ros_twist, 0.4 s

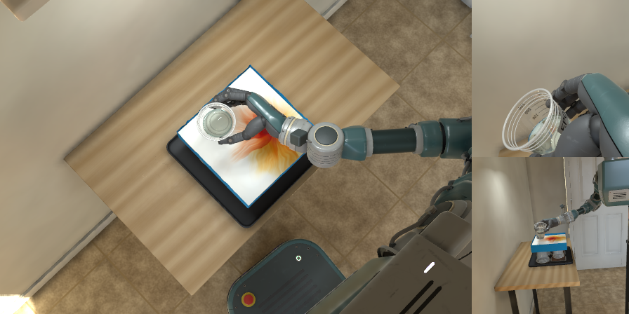R 483 -67 219, 42 82 -37, 90 -41 13, 61, tips 15 7 124, 21 83 126, 4 83 125, -13 83 122, -27 81 109. Base. Camera 225 106 1224, 17 -15 -97, -62 -78 1

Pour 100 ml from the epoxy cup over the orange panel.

twist: {linear: {x: -0.005, y: -0.182, z: -0.022}, angular: {x: -0.42, y: -0.33, z: 0.22}}
gripper: {position: 0.046}
thumb: {thumb_x: 0.000, thumb_y: 0.000, thumb_z: 0.000}
index: {index_x: 0.000, index_y: 0.000, index_z: 0.000}
middle: {middle_x: 0.000, middle_y: 0.000, middle_z: 0.000}
ring: {ring_x: 0.000, ring_y: 0.000, ring_z: 0.000}
little: {little_x: 0.000, little_y: 0.000, little_z: 0.000}
cmd_vel: {linear: {x: 0.000, y: 0.000}, angular: {z: 0.000}}
